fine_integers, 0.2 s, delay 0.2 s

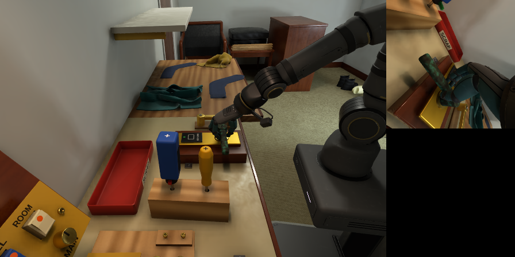R 432 9 95, 5 -29 -96, 99 14 1, 18, tips 12 22 105, 20 52 106, 6 54 105. Base. Camera 413 595 487, 16 -83 -53, -99 -17 -3
43172,947,9460,19011,21863,-2783,1843,1248,2201,10491,2012,5234,10555,565,5374,10487,0,0,0

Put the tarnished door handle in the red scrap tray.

43150,872,10709,19012,21864,-2789,40,1468,4826,9561,1797,4112,10105,460,4197,10029,-8,-13,-1
